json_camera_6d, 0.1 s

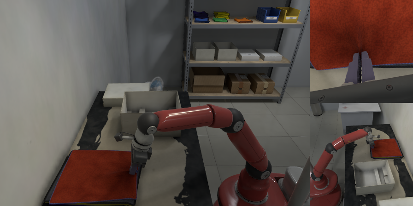R -85 257 875, -28 84 46, -10 -50 86, 4. Camera 1453, -1 -86 -51
{"arm": {"position": [-0.085, 0.257, 0.875], "rotation": [-0.954, -0.195, -0.227, -0.101, -0.504, 0.858], "gripper": 0.004}}

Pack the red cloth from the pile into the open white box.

{"arm": {"position": [-0.085, 0.253, 0.872], "rotation": [-0.954, -0.194, -0.227, -0.101, -0.504, 0.858], "gripper": 0.005}}
